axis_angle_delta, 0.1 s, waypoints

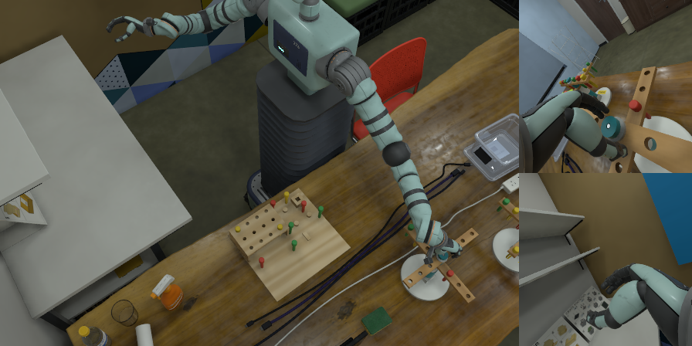R 525 -427 580, 97 -4 -23, -1 -99 15, 42, tips 13 12 104, 18 67 105, 3 67 105. L 44 811 241, 0 0 -100, 81 -58 0, 56, tips 12 -5 105, 18 -73 106, 4 -73 105. Base. Camera 849 931 1809, -28 -41 -87, -80 60 -3

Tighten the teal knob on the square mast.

right position: 0.0 0.0 0.0; rotation: 0.45 -0.89 -0.03 0.2; gripper: 4.3; index: 0.0 0.0 0.0; middle: 0.0 0.0 0.0
left position: 0.0 0.0 0.0; rotation: -0.89 -0.31 0.33 0.4; gripper: 2.9; thumb: 0.0 -1.4 0.0; index: 0.0 1.5 0.0; middle: 0.0 1.7 0.0
base: 0.1 0.0 0.0
